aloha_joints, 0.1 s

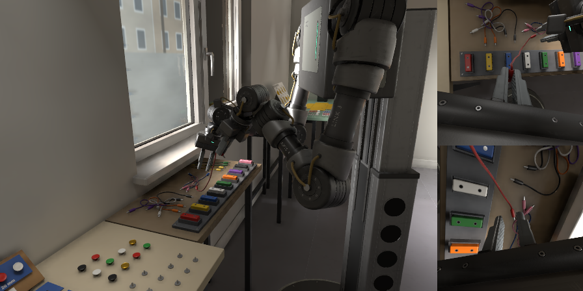R joints 7 -2 -18 107 -3 -96 -78, 482 -123 843, 29 9 -95, 94 15 30, 22. L joints 10 9 -49 133 21 -100 0, 403 37 957, 46 -31 -83, -56 -83 0, 8. Torso joints 830. Base. Camera 343 959 1235, 7 -96 -27, -100 -7 -2
[0.177, 0.164, -0.864, 2.315, 0.358, -1.746, -0.002, 0.07, 0.114, -0.034, -0.317, 1.873, -0.057, -1.682, -1.356, 0.20, 0.830, 0.000, 0.000, 0.000]

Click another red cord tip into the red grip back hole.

[0.177, 0.164, -0.863, 2.315, 0.359, -1.746, -0.003, 0.00, 0.124, -0.032, -0.320, 1.854, -0.057, -1.688, -1.352, 0.20, 0.830, 0.000, 0.000, 0.000]
